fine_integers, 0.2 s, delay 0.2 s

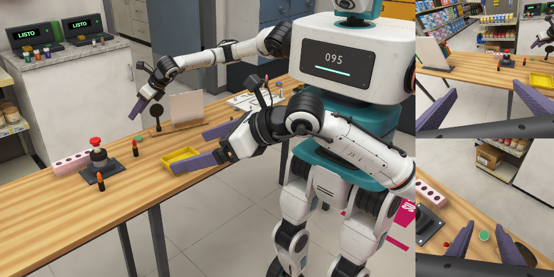R 379 -672 936, 29 -55 -78, -88 -47 0, 49. L 574 -57 1130, 32 -80 -50, -93 -37 0, 128. Base. Camera 953 446 1531, -55 -66 -51, -75 66 -4
37885,-67181,93603,22961,-13784,8075,4942,57362,-5675,112968,19257,-12995,11125,12800,0,0,0

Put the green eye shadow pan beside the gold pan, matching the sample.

37913,-67475,91050,20300,-16844,6888,4942,57363,-5674,112994,19245,-12992,11121,12800,-10,0,0
